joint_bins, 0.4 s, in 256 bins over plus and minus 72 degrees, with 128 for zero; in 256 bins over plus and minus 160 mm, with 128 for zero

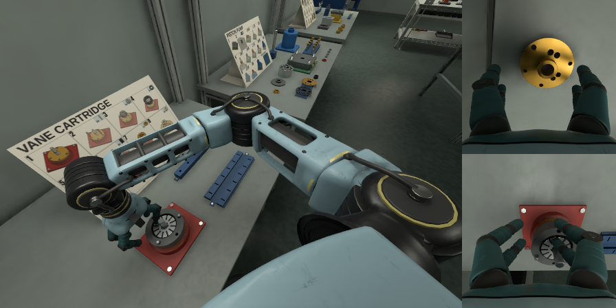R joints 83 9 -92 98 -98 88 -26, 379 51 94, 0 -1 -100, 42 -91 1, 46, tips 18 -31 131, 19 31 131, -19 31 131, -19 -31 131. L joints 89 108 -106 107 -95 73 -46, 305 535 47, 1 0 -100, 70 -72 0, 112, tips 18 66 131, 19 -66 132, -19 -66 132, -19 66 131. Torso joints 676. Base. Camera 115 -42 573, 53 -38 -76, -58 -81 0

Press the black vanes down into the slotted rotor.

130 128 130 129 130 130 128 104 128 128 128 128 128 128 128 128 128 128 128 128 128 128 128 128 128 128 128 255 128 128 128 128 128 128 128 128 128 128 128 128 128 128 128 128
